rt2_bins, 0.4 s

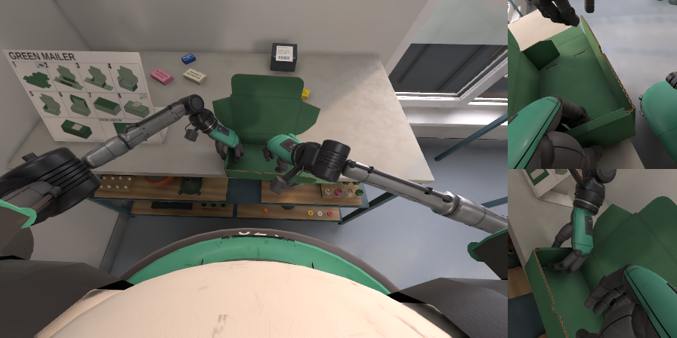R 358 -45 903, 11 7 -99, 80 58 13, 26, tips 15 26 124, 21 67 125, 5 67 125, -13 68 122, -28 70 109. L 422 109 803, -25 9 -96, -3 99 10, 3, tips 15 -46 123, 22 -63 124, 5 -66 123, -12 -67 121, -27 -68 109. Base. Head 2 60. Camera 80 2 1386, 47 2 -88, 4 -100 0

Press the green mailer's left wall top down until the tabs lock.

0 110 178 123 147 101 65 212 128 135 127 128 124 127 127 125 127 128 125 128 128 126 128 128 128 128 128 128 128 254 128 128 128 128 128 128 128 128 128 128 128 128 128 128 128 128 128 128 128 128
